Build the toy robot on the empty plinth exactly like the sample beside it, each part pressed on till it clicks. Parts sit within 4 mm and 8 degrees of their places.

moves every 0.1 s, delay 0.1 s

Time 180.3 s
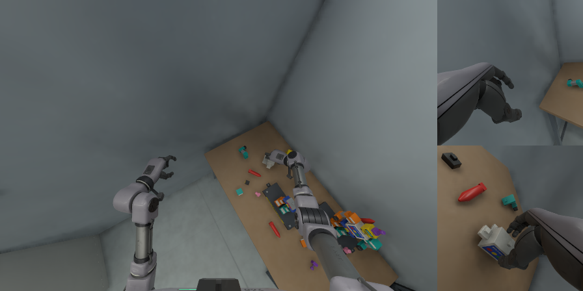C566 R590732325516594531411499546050t515514624i523579625m505579625r489540566l473538560e580641239 L447663294529591530492533406031t515486625i523422626m505456574r489460566l473462560e439650180 E500566

Rt500504500i500495500m500495500
Rt500504500i500495500m500495500
Rt500504500i500495500m500495500
Rt500504500i500495500m500495500
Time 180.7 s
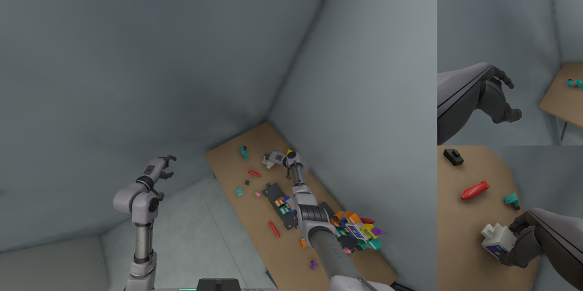C566 R590733324516594531411499546040t515518625i523573625m505573626r489540566l473538560e580641240 L447663294529591530492533406031t515486625i523422626m505456574r489460566l473462560e439650180 E500566

Rt500499500i500498500m500500499
Rt500506499m500498499r500500499l500500499
R501498500t501512498i500497499m500496498r500500497l500500497
R501488500500501500500t501516497i500494499m500493498
R501477498500502500500r500500497l500500497
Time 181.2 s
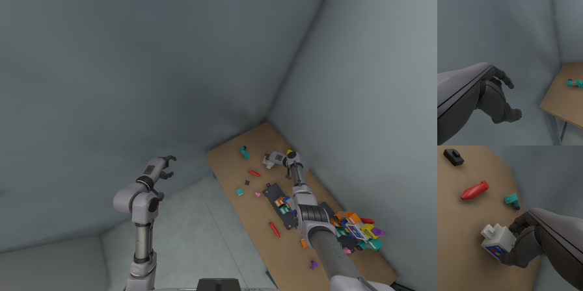C566 R590733324516594531411499546038t515519624i523573625m505573625r489540565l473538559e580641239 L447663294529591530492533406031t515486625i523422626m505456574r489460566l473462560e439650180 E500566

R501474493500507500500i499492498m500492498r500500497l500500498
R501477488500511500500r500500497l500500498
R501478485500514500500r500500497l500500498
R502479485500514500500
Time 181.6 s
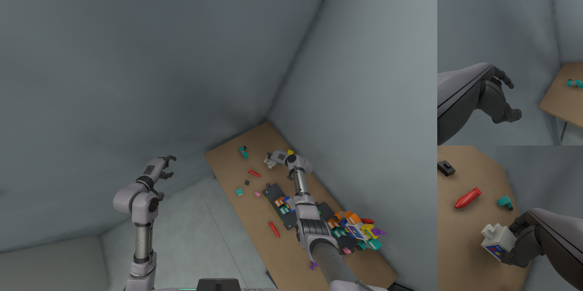C566 R591723322518594529416500554037t515520624i523572625m505572625r489540561l473538555e581646226 L447663294529591529492533406031t515486625i523422626m505456574r489460566l473462560e439650180 E500566

R502480484501515500500r500501497l500501498
R501483484501515500500
R501485483500516500500
R502484482500517500500t501515497r500501498l500501498
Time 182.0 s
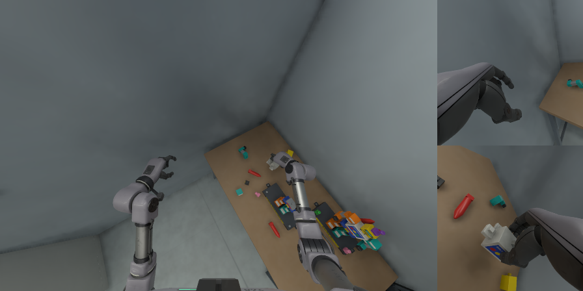C566 R591715315524594525429499571037t515520624i523572625m505572625r488541558l473539553e581649211 L447663294529591529492533406031t515486625i523422626m505456574r489460566l473462560e439650180 E500566

R502480477500522500500
R503476470500528500500
R503475466500532500500
R504476466500533500500
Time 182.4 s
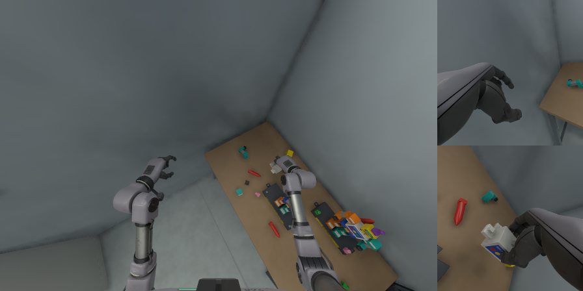C566 R593705303531594514460499592037t515520624i523572625m505572625r488542556l472540551e575651194 L447663294529591529492533406031t515486625i523422626m505456574r489460566l473462560e439650180 E500566

R504478467500533500500
R505479466500533500500
R505482466499532500500
R505483466499532500500
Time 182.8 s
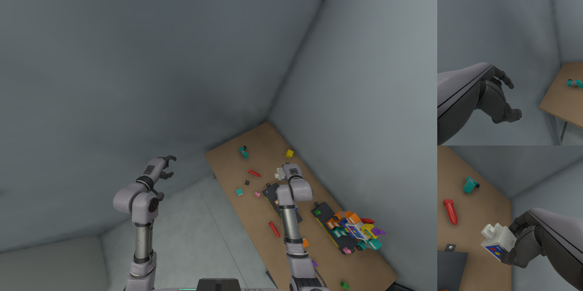C566 R594697290534594501500499600037t515520624i523572625m505572625r488542556l472540551e569651185 L447663294529591529492533406031t515486625i523422626m505456574r489460566l473462560e439650180 E500566

R505485466499533499500
R505487466499532499500
R505489466499532500500
R505490466499532500500
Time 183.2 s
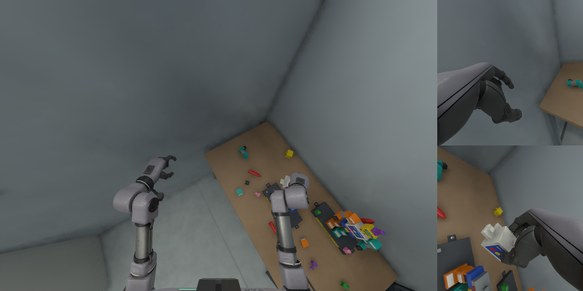C566 R596690275531594486545499589037t515520624i523572625m505572625r488542556l472540551e561650180 L447663294529591530492533406031t515486625i523422626m505456574r489460566l473462560e439650180 E500566

R506493466499532500500
R505498468498531500500
R504507474498524500500
R502515484499516500500
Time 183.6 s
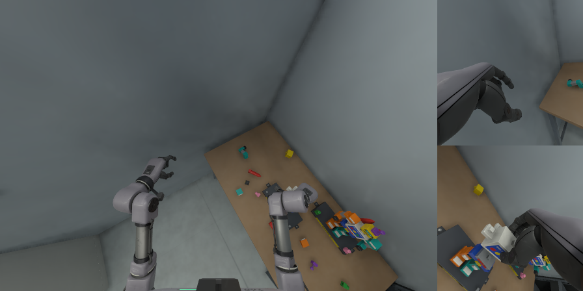C566 R599687259520594473582499557037t515520624i523572625m505572625r488542556l472540551e558650178 L447663294529591530492533406031t515486625i523422626m505456574r489460566l473462560e439650180 E500566

R501517491499508501500
R501513497
R500506500499500500500
hold
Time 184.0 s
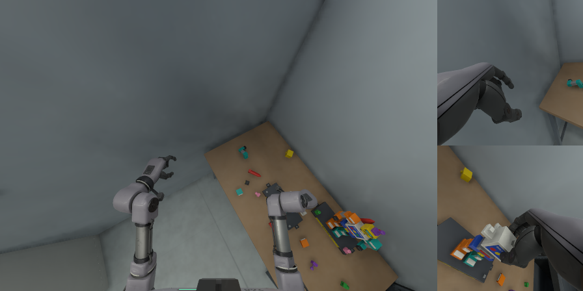C566 R599692256516594471588500548037t515520624i523572625m505572625r488542556l472540551e558650177 L447663294529591530492533406031t515486625i523422626m505456574r489460566l473462560e439650180 E500566

R499501500
hold
hold
hold
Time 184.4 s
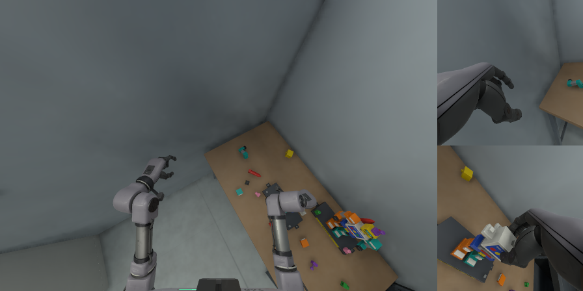C566 R599693256517594470587500548037t515520624i523572625m505572625r488542556l472540551e558650178 L447663294529591530492533406031t515486625i523422626m505456574r489460566l473462560e439650180 E500566

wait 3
R500501499
R500503499500499499500
R500504499
R499503500
R500503500
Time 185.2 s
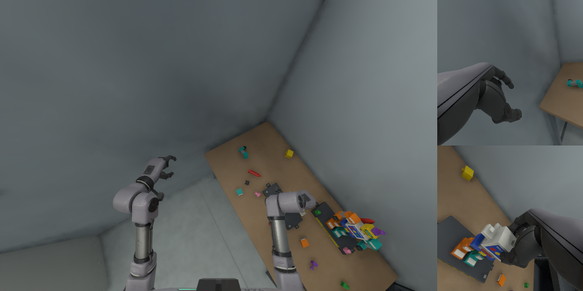C566 R599694255518594470587499549037t515520624i523572625m505572625r488542556l472540551e557650177 L447663294529591530492533406031t515486625i523422626m505456574r489460566l473462560e439650180 E500566

R500503500
R500504500
R500503500
R500503500
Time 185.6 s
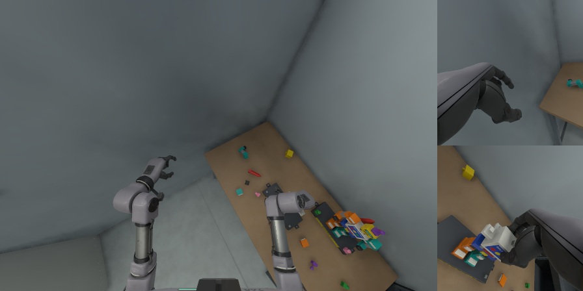C566 R599696255518594470587499549037t515520624i523572625m505572625r488542556l472540551e557649177 L447663294529591530492533406031t515486625i523422626m505456574r489460566l473462560e439650180 E500566

hold
hold
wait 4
R500500500t500507499i500496500m500496500r500501500
Rt500499500i500499500m500499500r500500501
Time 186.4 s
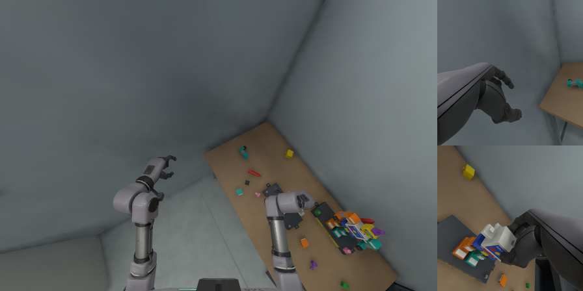C566 R599697255518594470587499549037t515520624i523572625m505572625r488542556l472540551e557649177 L447663294529591530492533406031t515486625i523422626m505456574r489460566l473462560e439650180 E500566

Ri500501500m500501500r500499500
Rr500499500
R500501500t500500499i500501500m500501500
Rt500499500i500501500m500501500
Rt500496500i500504500m500504500
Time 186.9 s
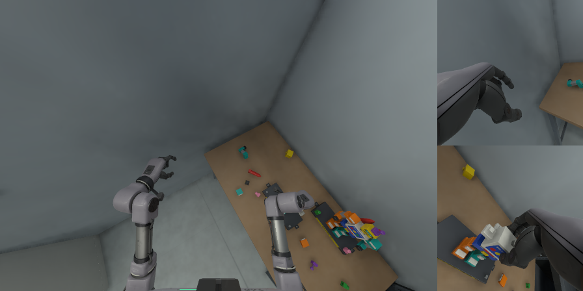C566 R599697255518594470587499549041t515518624i523574625m505574625r488541556l472540551e557649177 L447663294529591530492533406031t515486625i523422626m505456574r489460566l473462560e439650180 E500566

hold
Rt500498500m500504500r500499503l500499503
Ri500502500r500499505l500499504
R500494500t500498500i500503500m500503500r500500507l500499505
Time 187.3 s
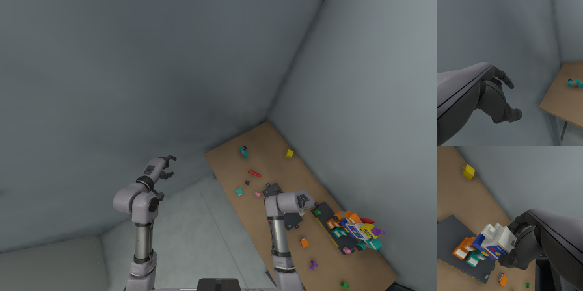C566 R599697255518594470587499549048t515514624i523577625m505578625r488541558l473539553e557649177 L447663294529591530492533406031t515486625i523422626m505456574r489460566l473462560e439650180 E500566

R500483500i500503500m500503500r500499506l500499505
R496476496r500500505
R488476489
R483482484i500501500l500500501
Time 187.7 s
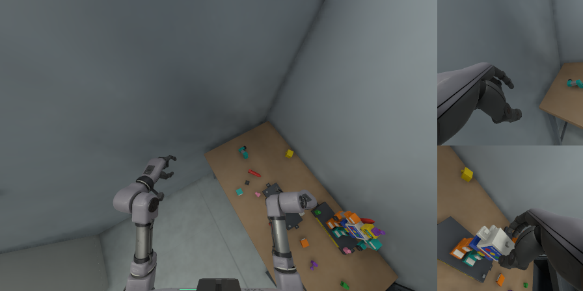C566 R598690254518594470587499549053t515513624i524580625m505581625r489540565l473538558e554649175 L447663294529591530492533406031t515486625i523422626m505456574r489460566l473462560e439650180 E500566

R484489485
R490495490
hold
R499500499
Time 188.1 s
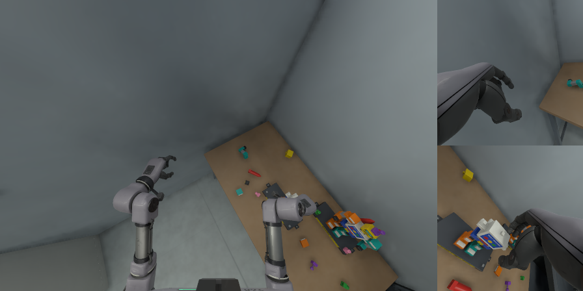C566 R592685249518594470587499549054t515513624i524581625m505581625r489540566l473538559e547647172 L447663294529591530492533406031t515486625i523422626m505456574r489460566l473462560e439650180 E500566

hold
hold
hold
R499504500
R499509500499500501500
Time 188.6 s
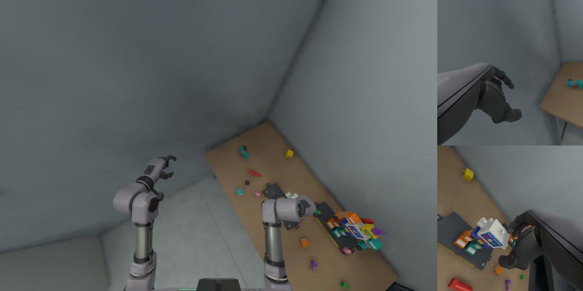C566 R592686249518594470587499549054t515513624i524581625m505581625r489540566l473538559e547647172 L447663294529591530492533406031t515486625i523422626m505456574r489460566l473462560e439650180 E500566

R499510499
R501508499499500501500
R500508498499500501500
R499511497498500503500
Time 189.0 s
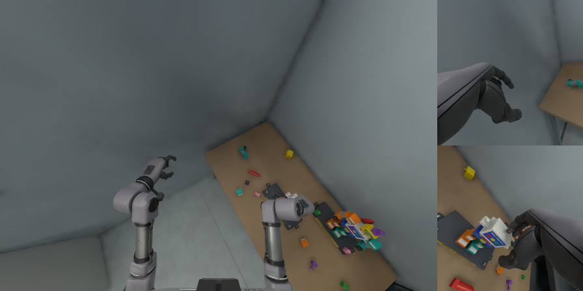C566 R592688249517594470587500549053t515513624i523579625m505581625r489540566l473538559e547647172 L447663294529591530492533406031t515486625i523422626m505456574r489460566l473462560e439650180 E500566

R498514496497500504500i500502501
R498516495496500504500i500503501
R497518493495500504500i500504502
R496519492495501505500i501506502
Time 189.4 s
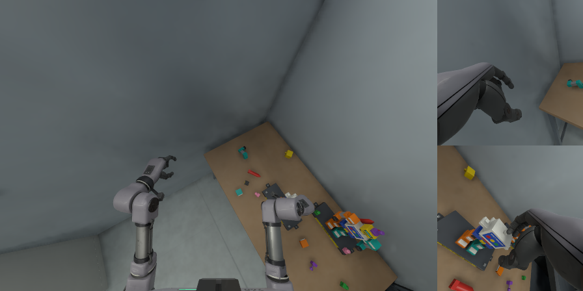C566 R593689250517594469587500549051t515513624i523577624m505581625r489540566l473538559e548648172 L447663294529591530492533406031t515486625i523422626m505456574r489460566l473462560e439650180 E500566

R495520492i501508503
Ri501510503
R495515493496500504500i501512503
R495509494498500502500i501513503
